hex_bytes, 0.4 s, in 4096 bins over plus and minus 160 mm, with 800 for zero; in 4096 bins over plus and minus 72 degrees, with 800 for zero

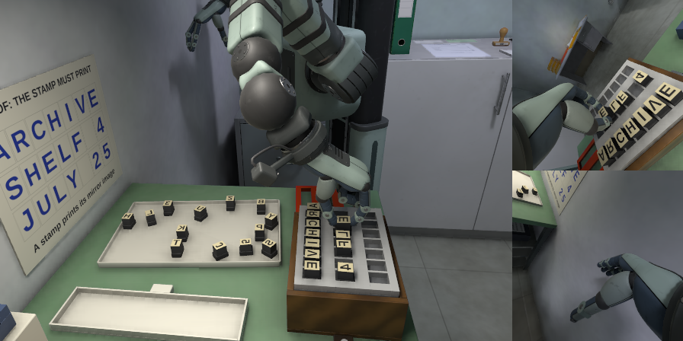R -136 175 1069, 0 100 0, -93 0 -36, 81, tips 13 -10 103, 18 89 104, 3 90 105, -11 90 102. L 110 318 441, 5 99 9, -98 3 17, 7, tips 14 -26 104, 14 -52 104, 6 -37 53, -9 -36 47. Base. Camera 425, -2 47 88, 100 5 0

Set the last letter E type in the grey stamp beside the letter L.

7F87FF8018008008000008008008008008008008008008008008008008027FF83F800800800FFF800800800800800800800800800800800800800800800
